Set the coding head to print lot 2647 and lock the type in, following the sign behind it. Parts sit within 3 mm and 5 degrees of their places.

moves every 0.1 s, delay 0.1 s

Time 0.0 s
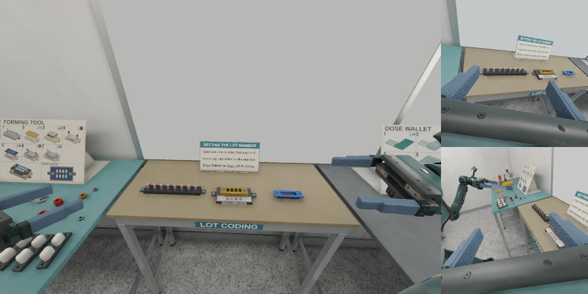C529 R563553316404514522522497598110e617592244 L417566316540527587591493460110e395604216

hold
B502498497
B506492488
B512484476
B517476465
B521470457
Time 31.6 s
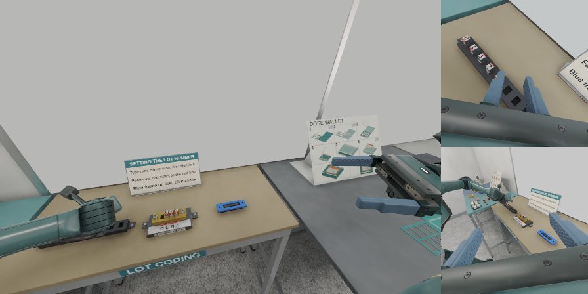C529 R563553316404514522522497597110e617592244 L396611336431561538548500587032e381557269

L468500492501459505500e523481532
L467502491500460503500e523482529
L467505490500463502500e520486522
L473510493500475501500e512497511
L482513496500488500500e505506504
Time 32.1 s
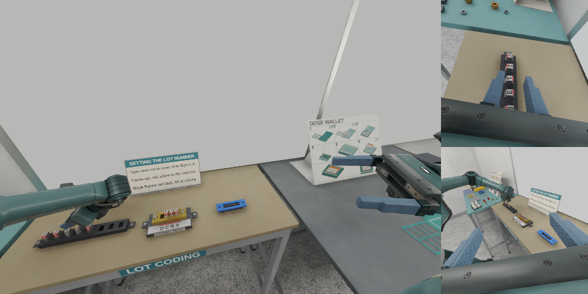C529 R563553316404514522522497597110e617591244 L379612332418556484481500598032e392550281

L491512497e501507501
hold
hold
hold
L500506501
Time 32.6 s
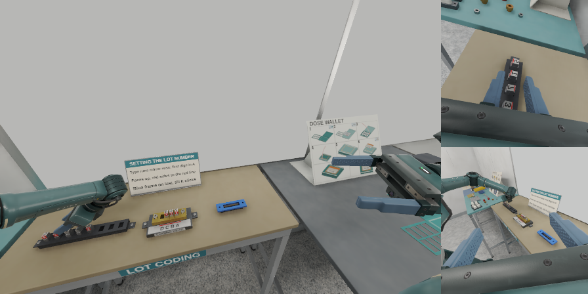C529 R563553316404514522522497598110e617592244 L376616331420556480475500597032e392551281

L500513501500501500497
L500515500499501500500
L500513500499501499500
L500507500
L500503500500501500500
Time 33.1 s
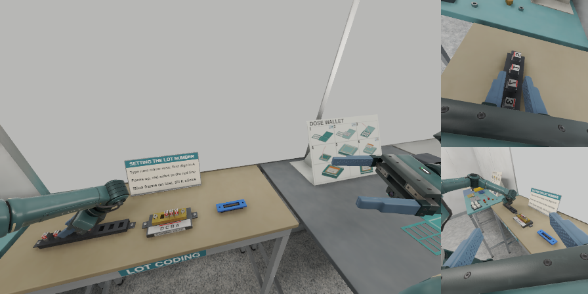C529 R563553316404514522522497598110e617592244 L376621331420556480477501597029e393554282

hold
L500500500500500500471
L500500500
hold
hold
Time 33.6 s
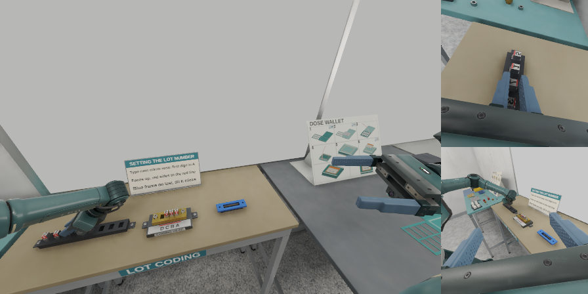C529 R563553316404514522522497598110e617592244 L376622331420556480477501597014e393554282

hold
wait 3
L500494500
L500486500
L501475500
L505469501500503500500
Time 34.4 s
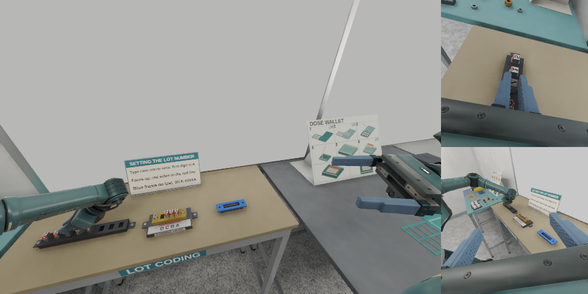C529 R563553316404514522522497598110e617592244 L376616331420556481477501597013e392551281

L517472504500515501500
L528481507499528502500
L532491508499536502500
L531497508498539501500e488485487
L529500508498540499500e484485482
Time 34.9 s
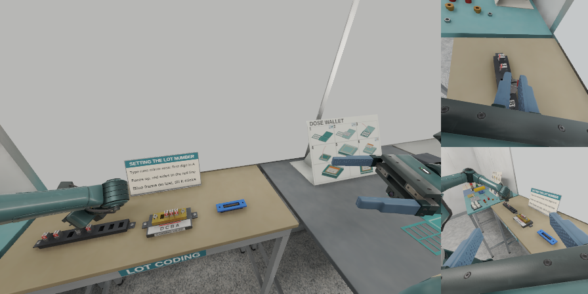C529 R563553316404514522522497598110e617592244 L389608335419555520525502597013e386543276

L530500508497541497500e484487479
L529501507495540495500e481487474
L529501507492539494500
L528500507489538493500
L528502505485537492500
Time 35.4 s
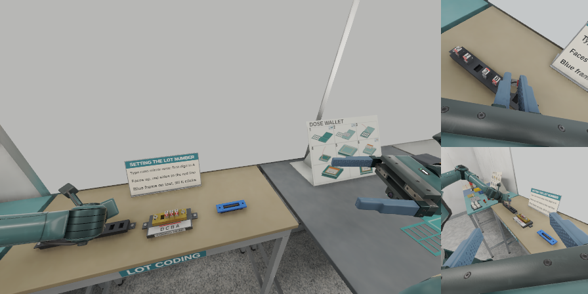C529 R563554316404514522522497598110e617592244 L403609338451564559579505561013e379538266

L527501505482535493500e490493479
L528501505480536495500
L528502505481536499500
L528501505483537501500e505493508
L529501505489539502500
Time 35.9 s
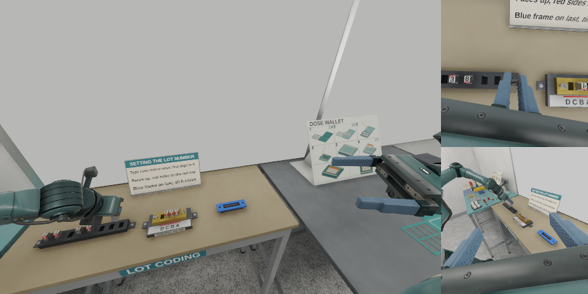C529 R563553316404514522522497598110e617592244 L417609341495585552600507499013e375532259

L529501505497540501500
L528500504507539498500
L526500503513536493500
L522499502515531489500
L518499502515525487500e490529484
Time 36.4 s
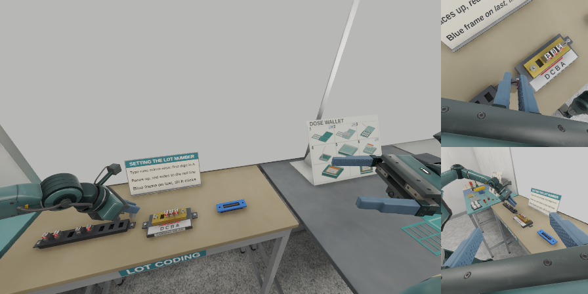C529 R563553316404514522522497598110e617592244 L432609343536579550575507434013e374537258

Re500500499 L516498502514522487500e492540485
L515499501512522486500e496548487
L514499502511522486500e501548491
L515499502511522485500
L522500503509525486500
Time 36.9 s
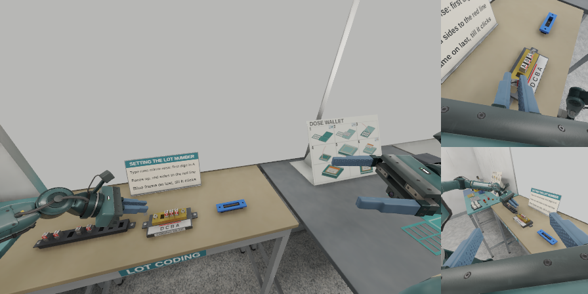C529 R563553316404514522522497598110e617592244 L439608345568558545551508414013e372555253

L526503503507526487500
L522508503504518492500
L513512502
L505508501501501500500
L501504500
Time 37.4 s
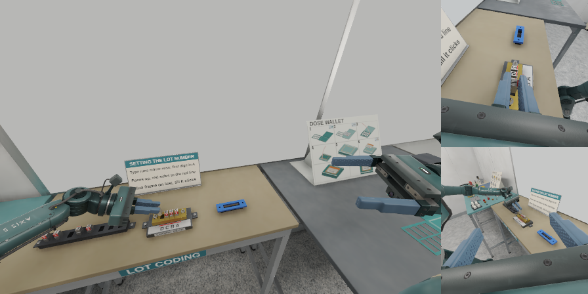C529 R563553316404514522522497598110e617592244 L448612346586543527525509404013e381570261

hold
L500500500
L500500500
L501502500
L502504501500500501500
L503506501
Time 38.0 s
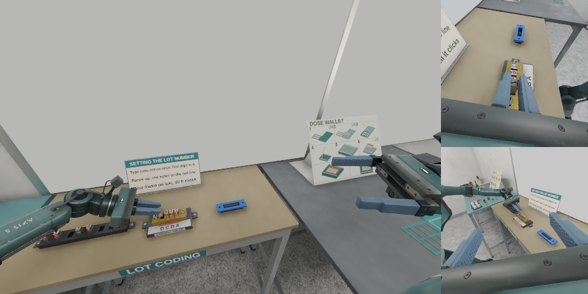C529 R563553316404514522522497598110e617592244 L449614346586544527525510404013e381570262

L502505501
L501506500
L499504499499500501500
L499503498498500502500
L499503499496500504500
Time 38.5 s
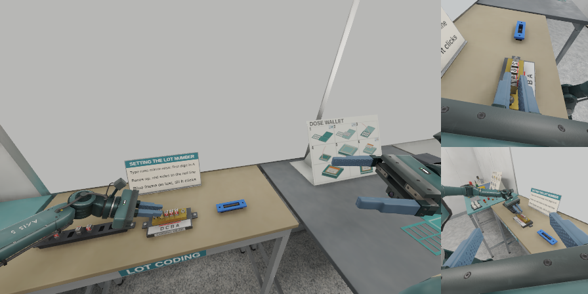C529 R563553316404514522522497598110e617592244 L449616346585545527525509404013e382571262

L501504501494500506500
L502505502492500506500
L502506502493500506500
L501505502495500504500
L500505501
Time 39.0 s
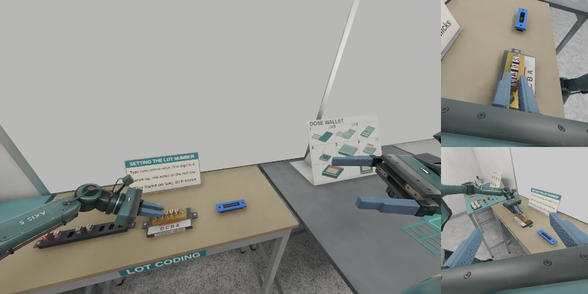C529 R563553316404514522522497598110e617592244 L450618346580556521525501403013e383568266

L500504500499500501500
hold
hold
R495506504500500500494 L500501500500500500510
R490513509500499499488 L500500500
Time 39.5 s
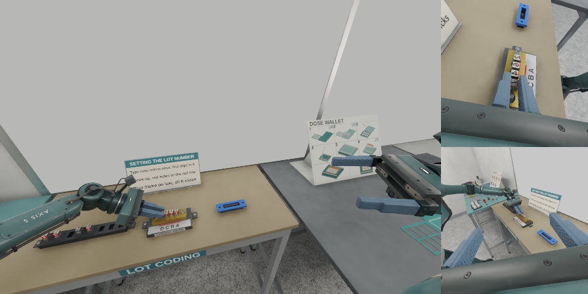C529 R562554317404514522522497597108e617592244 L450619347580557520525500403017e383567267

R483522515499497497500 L501493500
R478529520499495495494 L499484500500500500504
R473534524498494493500 L491474497
R471536525498493492494 L480468494500500500508
R470536525499492491500 L466471489
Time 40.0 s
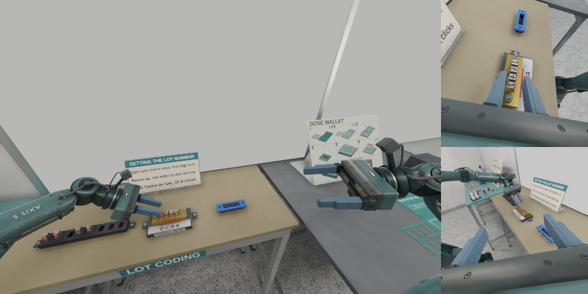C529 R552567325404522514514498599088e619589250 L448612346580557520525500403031e382565266

R470537526499492491495 L455479485500500500507e483485477
R470537526499492490500 L451487483
R471537525499492490494 L454491485500501500508
R471537526500492491500 L463494488
R470537526500493491494 L474496492
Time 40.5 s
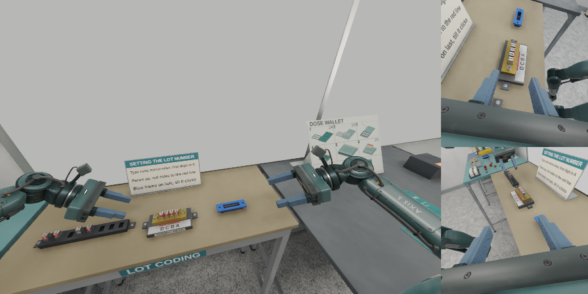C529 R535589340408539498498499600075e617583275 L424603338580557520524500403050e373558254

R470537525500493491500 L487498495500500500500
R469538525500492490494
R470538525500492490500
R470537525501492491500
R472535523501494493500
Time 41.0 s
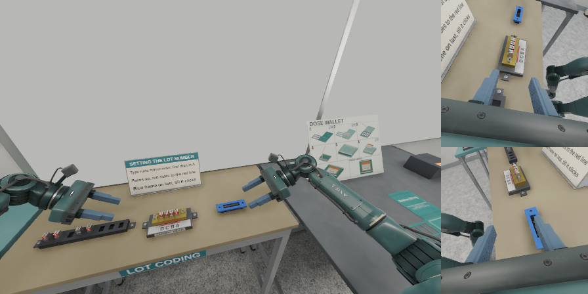C529 R520609353417554486483500599063e599590294 L420602337580557520524500403050e372558252

R475531521501496494500
R480525516501497496500
R486518512
R493509506
hold
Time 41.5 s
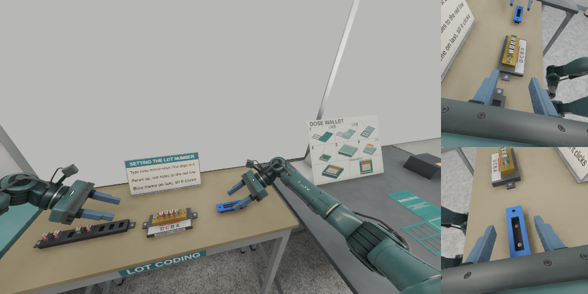C529 R511620360421559482478500598063e586591302 L420602337580557520524500403050e372558252

R500500500
hold
R500501500500500500491
R499506499
R498512498500500500485
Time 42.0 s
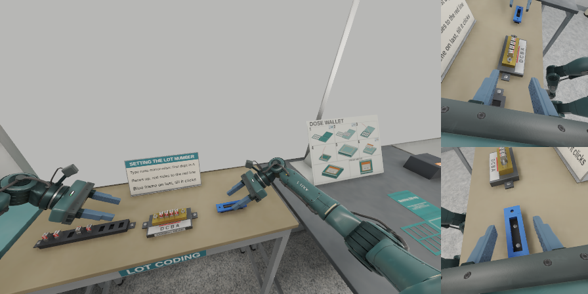C529 R511621361421559483478500598054e586591302 L420602337580557520524500403050e372558252

R497515498
R498513498
R499508499
hold
R500500500
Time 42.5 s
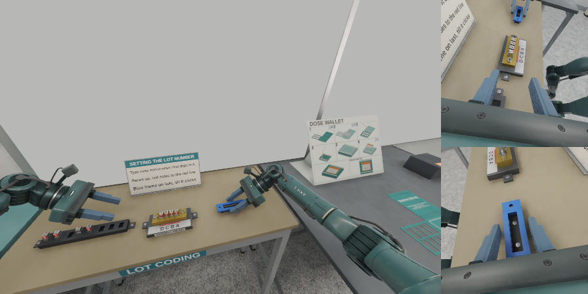C529 R510626360421559483478500598045e585593301 L420602337580557520524500403050e372558252

R500500500500500499460
R500500500500500499460
R500500500500500500460
R500500500500500500466e498503498
hold
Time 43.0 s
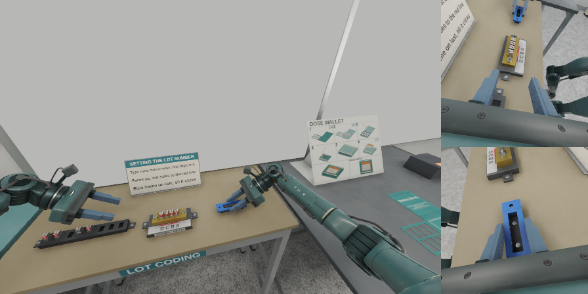C529 R510626360421559483478500598033e585593301 L420602337580557520524500403050e372558252

hold
R500500500
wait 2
R500493500
R499485500
R496473499
R489467497501500500500
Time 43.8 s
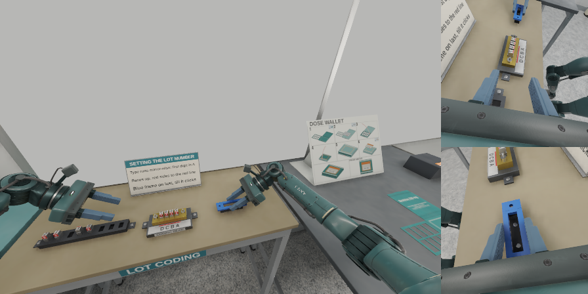C529 R510622360421559483478500598033e585592302 L420602337580557520524500403050e372558252

R475470494502500500500
R461479491503500500500
R452490488503500500500
R449496488503500501500
R448499488503500501500
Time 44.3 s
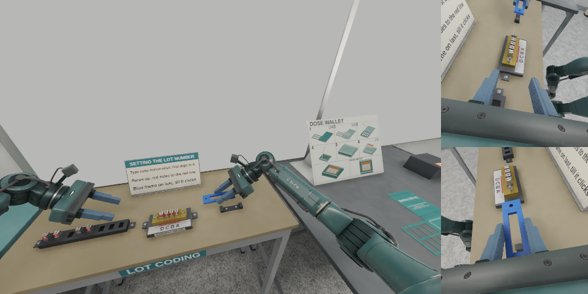C529 R493611355422560485478496598033e578592305 L420602337580557520524500403050e372558252

R448500488503501500500
R449500488503501500500
R449499488503500500500e466505504
R452501489
R457503489502500500500
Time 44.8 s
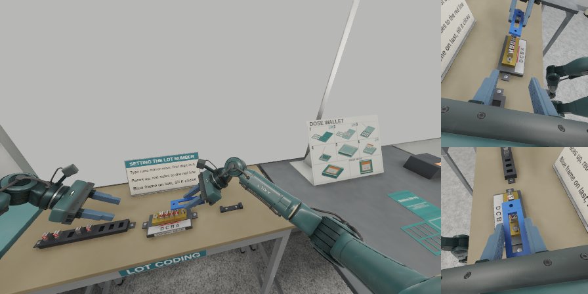C529 R466611349421561488478491597033e562594308 L420602337580557520524500403050e372558252

R469506492
R482509495
R493507498
hold
hold
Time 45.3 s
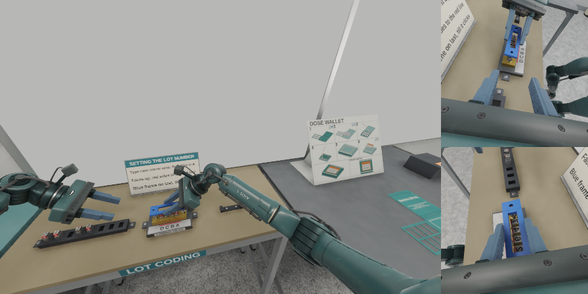C529 R454614346421561489478490597033e555594308 L420602337580557520524500403050e372558252

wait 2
R500502500
R499505500
R499507500
R499506500
R500505500
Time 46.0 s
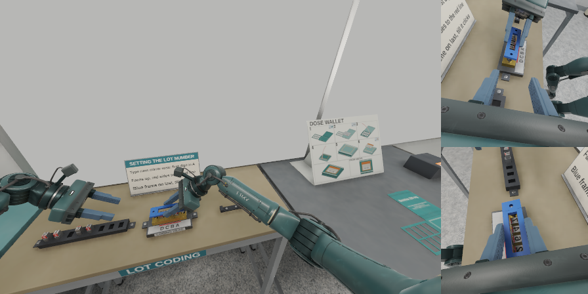C529 R454616346421561489478490597033e555595307 L420602337580557520524500403050e372558252

R501505500499500500500
R501504502498500500500
R501503502496500500500
R500502501494500500500
R500503500493500500500
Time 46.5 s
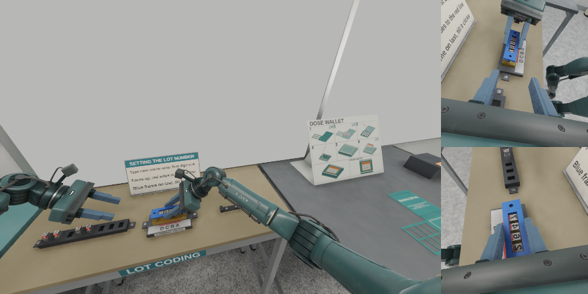C529 R454618347421560487478492597033e555595307 L420602337580557520524500403050e372558252

R500505500495500500500
R500505500
R500503500499500500500
hold
hold
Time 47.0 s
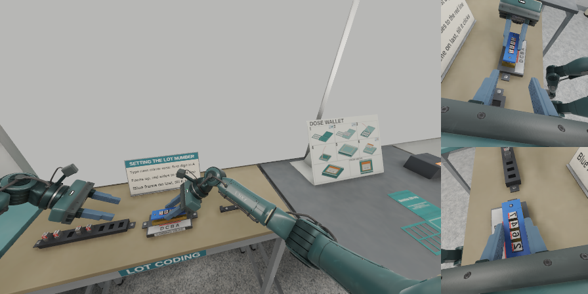C529 R454620347421559482478500598033e553595307 L420602337580557520524500403050e372558252

R500506500
R501511500500500499500
R501516500
R502520500
R502520500
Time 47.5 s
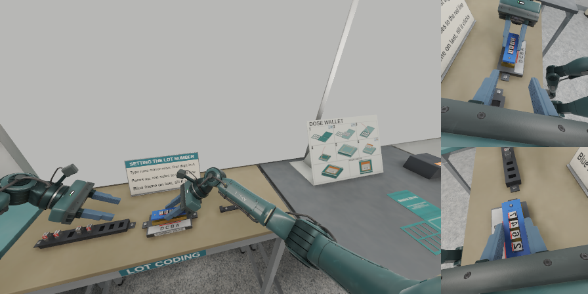C529 R454620348421558482478500598033e552595308 L420602337580557520524500403050e372558253

hold
hold
R501512500
R500505500
R500501500500500498500
R500499500
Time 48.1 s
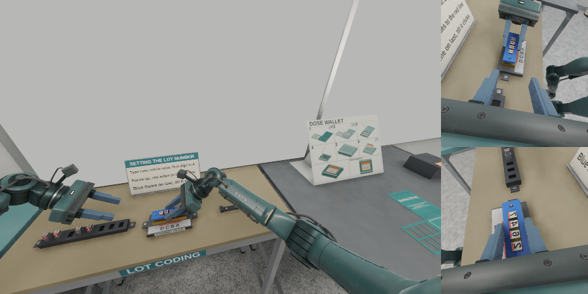C529 R454620347420558482478500598033e553595307 L420602337580557520524500403050e372558252

R500498500
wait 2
R500499500 L500500500
R500500500500500499513
hold
R500501500
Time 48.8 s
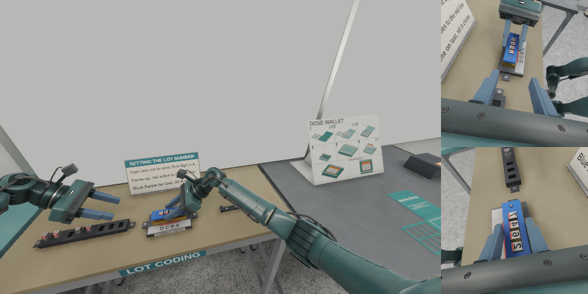C529 R454620347421558482478500598045e553595307 L420602337580557520524500403050e372558252

hold
R500500500500500499506
R500494500
R501487500500500500505
R504477500
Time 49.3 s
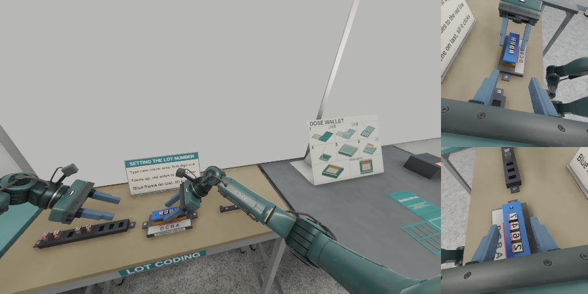C529 R454617347421559482478500598057e553594308 L420602337580557520524500403050e372558252

R509469500500500500505
R521468500e518495503
R535474500500500500505
R544480500
R546483500500500500505
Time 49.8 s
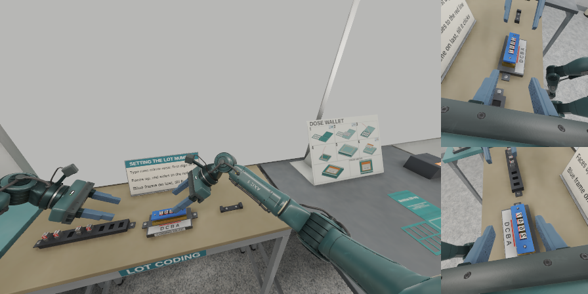C529 R465604347421559483478500598067e561592310 L420602337580557520524500403050e372558252

R544485500
R539487499500500500505
R531489500
R521493500
R510497500
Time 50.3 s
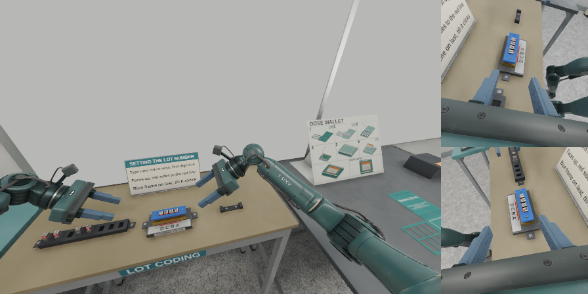C529 R485597346421559483479500598077e579590307 L420602337580557520524500403050e372558252

hold
R500500500
hold
hold
hold
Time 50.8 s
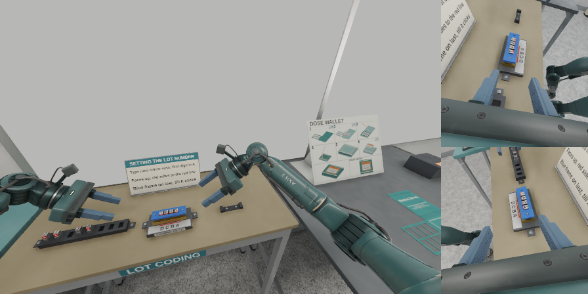C529 R486597346421559483478500598077e580590307 L420602337580557520524500403050e372558252

hold
hold
hold
hold
hold
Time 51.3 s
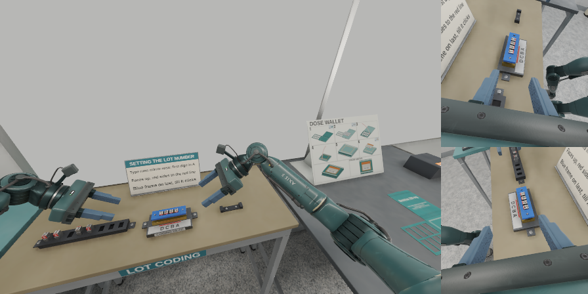C529 R486597346421559483478500598077e580590307 L420602337580557520524500403050e372558252

done
